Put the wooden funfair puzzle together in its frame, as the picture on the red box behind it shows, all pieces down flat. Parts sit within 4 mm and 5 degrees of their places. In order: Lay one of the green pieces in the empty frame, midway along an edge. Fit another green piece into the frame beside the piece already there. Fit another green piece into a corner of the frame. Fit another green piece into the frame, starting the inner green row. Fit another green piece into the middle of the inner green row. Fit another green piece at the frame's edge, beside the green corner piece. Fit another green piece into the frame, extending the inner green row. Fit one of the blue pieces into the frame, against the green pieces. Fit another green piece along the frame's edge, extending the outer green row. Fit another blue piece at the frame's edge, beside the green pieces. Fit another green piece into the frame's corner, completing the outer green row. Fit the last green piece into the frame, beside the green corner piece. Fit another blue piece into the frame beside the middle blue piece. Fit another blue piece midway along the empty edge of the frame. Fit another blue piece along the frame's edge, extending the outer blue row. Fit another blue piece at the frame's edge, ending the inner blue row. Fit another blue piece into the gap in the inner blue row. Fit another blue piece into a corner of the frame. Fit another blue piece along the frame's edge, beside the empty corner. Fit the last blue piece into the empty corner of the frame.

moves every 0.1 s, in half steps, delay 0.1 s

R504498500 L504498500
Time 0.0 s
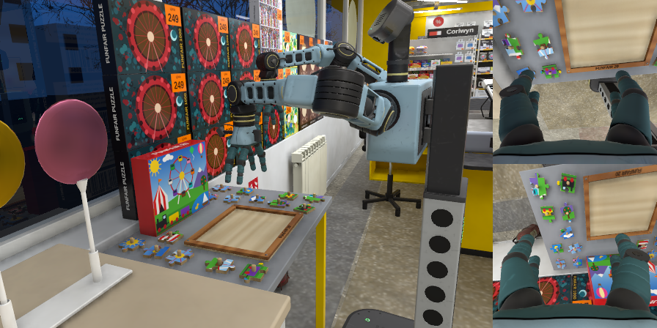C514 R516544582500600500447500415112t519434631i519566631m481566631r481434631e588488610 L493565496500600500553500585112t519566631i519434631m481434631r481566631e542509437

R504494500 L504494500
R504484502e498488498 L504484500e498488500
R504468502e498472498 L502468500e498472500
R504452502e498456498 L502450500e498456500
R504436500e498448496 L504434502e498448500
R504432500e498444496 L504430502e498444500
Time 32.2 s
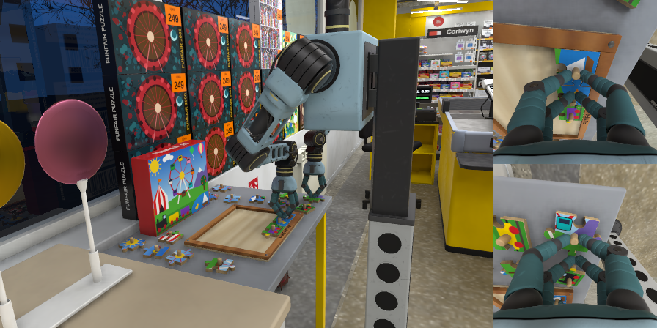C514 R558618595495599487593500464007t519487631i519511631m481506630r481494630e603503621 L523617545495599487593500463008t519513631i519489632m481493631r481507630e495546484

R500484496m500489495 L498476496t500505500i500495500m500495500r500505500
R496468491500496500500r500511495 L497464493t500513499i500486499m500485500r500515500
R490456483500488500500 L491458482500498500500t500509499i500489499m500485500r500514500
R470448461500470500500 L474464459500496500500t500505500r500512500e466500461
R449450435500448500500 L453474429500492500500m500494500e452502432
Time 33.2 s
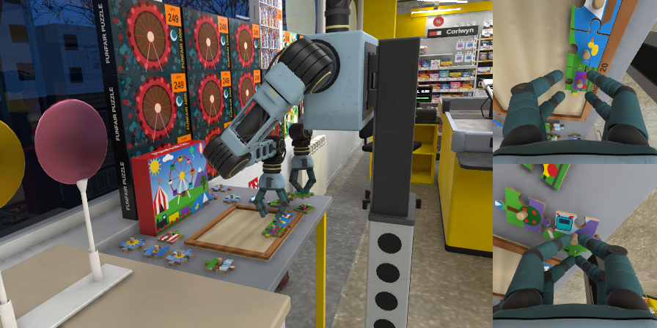C514 R544608578503599486599499516007t519488630i519511631m481506630r481495630e589508624 L510609526496599487595500470032t519524631i519476631m481477631r481524631e481545464

R385496369499382503500 L397498343498484501500e466446335
R385498373498384501500 L397500343498484501500
R388496381499390503500 L397500343498484501500
R402498396498404501500 L399500349498484501500
R419498414499422503500 L405498355500484500500
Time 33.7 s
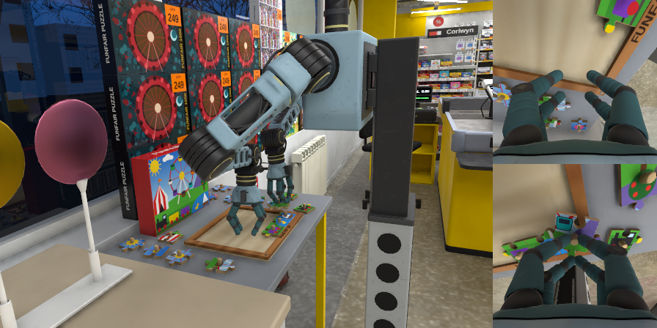C514 R521607553512599492559499581007t519488630i519511631m481506630r481495630e550519616 L489609496497599487598500480032t519524631i519476631m481477631r481524631e474535432

R446502442499446503500 L418500375498486501500
R468504466499468503500 L435504400498490501500
R486504485 L458508434498492501500
R496504495498494501500 L473512462
R500504500 L487514482
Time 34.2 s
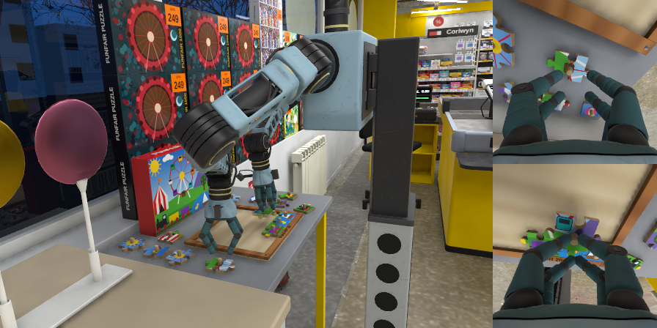C514 R510608541514599497525500597007t519488630i519511631m481506630r481495630e535521605 L474610473498599486599500489032t519524631i519476631m481477631r481524631e477522412

L496512491
L501508497
hold
hold
hold
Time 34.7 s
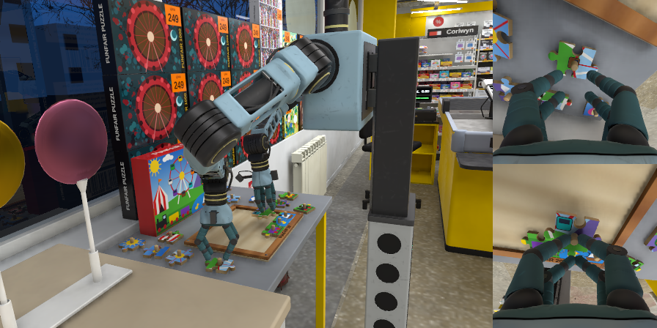C514 R509608541514599496524500597007t519488630i519511631m481506630r481495630e534521604 L472612471499599486599500490032t519524631i519476631m481477631r481524631e478522411

R503500501
hold
R504500503 L503498501
L504498503
R504500503
R504500503
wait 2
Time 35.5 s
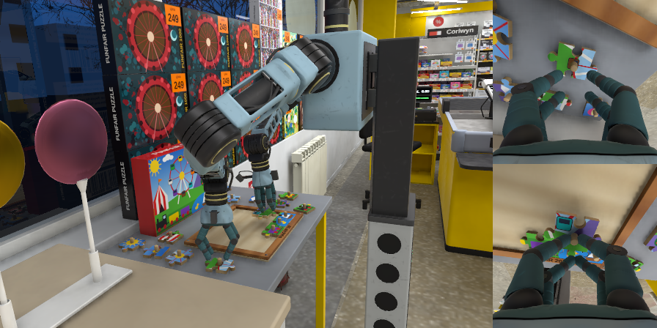C514 R510609542514599496524500597007t519488630i519511631m481506630r481495630e535521605 L472612471498599486599500490032t519524631i519476631m481477631r481524631e478522411

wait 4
R501512502500498500500 L500512500t500494500i500505500m500504500r500496500
R501524502 L499524498
R501530502 L499532498i500505500m500504500r500496500
R500528500500498500500 L499532498t500494500i500505500m500504500r500496500
R500524500 L500526500t500494500i500505500m500504500r500496500
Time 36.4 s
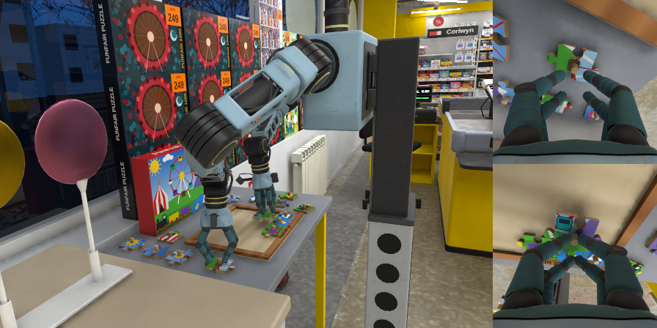C514 R510611542514599496523500597007t519488630i519511631m481506630r481495630e535522604 L472615471499599486599500490023t519519631i519480631m481480631r481521631e478523412

R502520499 L502518499t500494500i500505500m500504500r500496500
R503518501 Lt500494500i500505500m500504500r500496500
R503516501 Lt500494500i500505500m500504500r500496500
Lt500494500i500505500m500504500r500496500
Lt500500499i500500499m500504500r500496500
